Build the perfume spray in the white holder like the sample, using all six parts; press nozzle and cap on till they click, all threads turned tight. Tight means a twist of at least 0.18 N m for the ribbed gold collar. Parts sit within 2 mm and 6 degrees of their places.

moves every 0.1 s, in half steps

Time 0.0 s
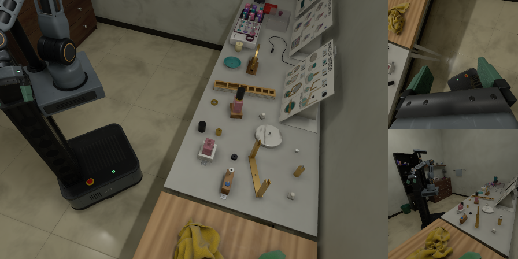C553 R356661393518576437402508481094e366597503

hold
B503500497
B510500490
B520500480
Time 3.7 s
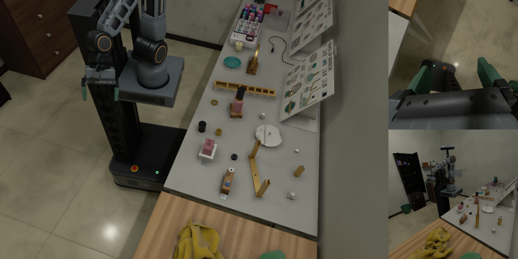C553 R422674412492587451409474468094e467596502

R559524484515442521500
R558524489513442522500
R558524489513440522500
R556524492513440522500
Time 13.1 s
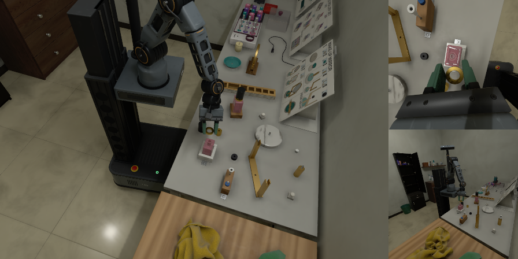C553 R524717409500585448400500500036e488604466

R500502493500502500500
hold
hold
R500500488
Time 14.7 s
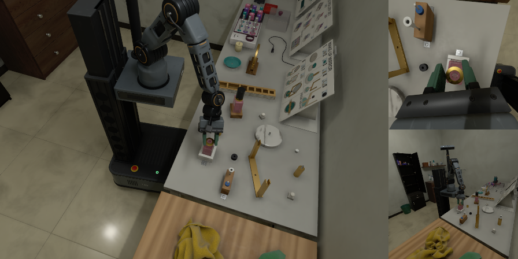C553 R525724399500585448400500500036e492609458

R500516500
R500512500
R500508500
hold
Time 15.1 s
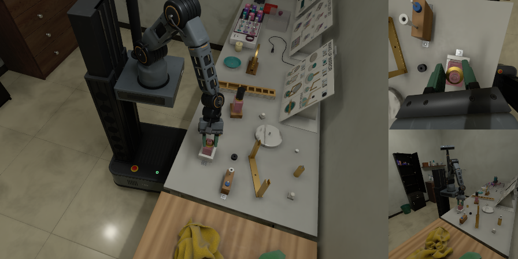C553 R525726399500585448400500500036e493611457

hold
R500502500500500500516
hold
hold
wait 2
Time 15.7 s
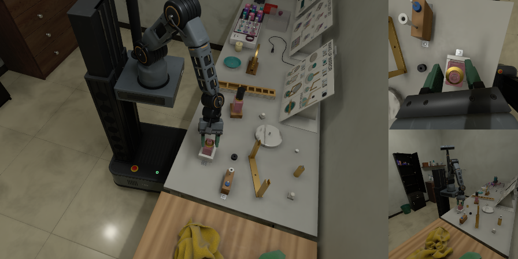C553 R525726399500585448400500500051e494611456

hold
hold
hold
R500480500
R505460496500500500488
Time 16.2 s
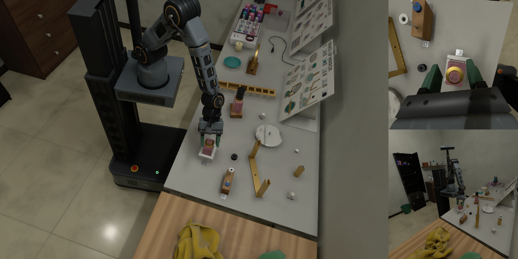C553 R525724399500585448400500500052e493610457

R520452475497498501500
R539458447496494500500
R554476427494492499500
R560492417491492499500
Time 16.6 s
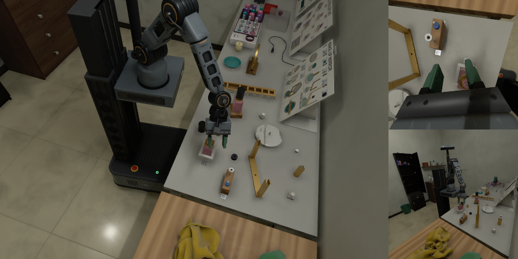C553 R532716389502584446400500497043e492610456

R562502414491490499500
R558510420491490499500
R544518440
R530524462496496500500
